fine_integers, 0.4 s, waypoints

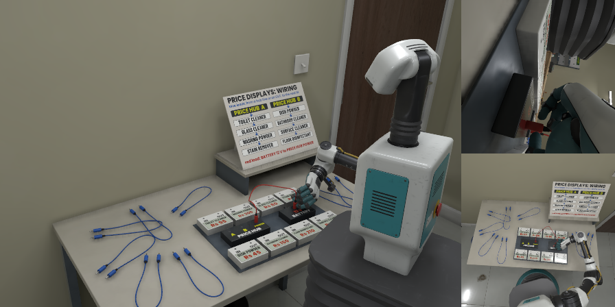R 404 -275 48, 54 68 -50, -75 65 8, 10, tips 18 29 106, 18 65 108, 6 44 74, -10 40 66, -21 39 59. Base. Camera -234 985 899, 54 -73 -42, -80 -60 2
40436,-27527,4760,-8484,19794,5932,1004,1776,2927,10630,1750,6484,10764,622,4376,7395,-964,4005,6605,-2143,3896,5944,0,0,0

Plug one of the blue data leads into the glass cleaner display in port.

38957,-29739,7431,-8373,20019,5938,986,1771,2969,10671,1698,6457,10742,601,4390,7479,-966,4013,6634,-2085,3877,5866,-3,-5,-2
